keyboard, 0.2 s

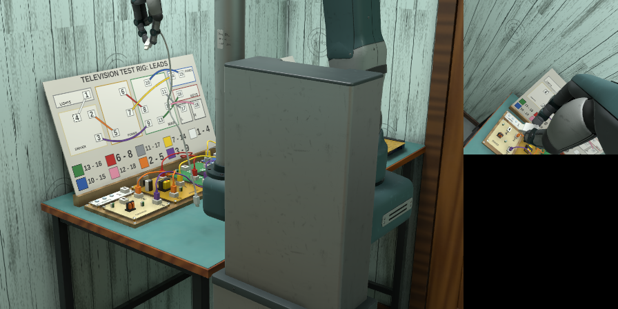R -179 201 1433, 1 100 3, -78 -1 62, 1, tips 16 36 125, 16 59 126, 7 45 62. Base. Camera 698, 0 31 95, 100 0 0

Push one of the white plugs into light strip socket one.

> x1 thumb 0 -10 3 index -2 9 4
